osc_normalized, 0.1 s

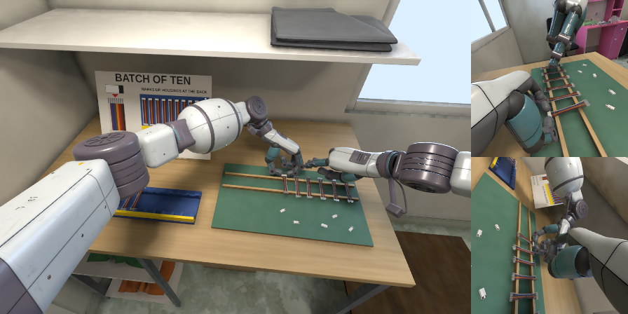R 643 -298 105, 41 -10 -91, 58 80 17, 0, tips 44 96 117, 40 136 150, 7 50 81. L 713 -171 15, -42 -3 -91, 3 100 -4, 2, tips 24 -42 133, 27 -74 135, 9 -54 86. Base. Head 0 46. Camera 202 0 631, 70 0 -72, 0 -100 0

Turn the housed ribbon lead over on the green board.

[0.000, 0.000, 0.000, 0.000, 0.000, 0.000, 1.00, 0.000, 0.000, 0.000, 0.000, 0.000, 0.000, 0.000, 0.000, 0.000, 0.000, 0.000, 0.000, 0.000, 0.000, 0.000, 1.00, 0.000, 0.000, 0.000, 0.000, 0.000, 0.000, 0.000, 0.001, -0.009, 0.000, 0.000, 0.000, 0.000, 0.000]
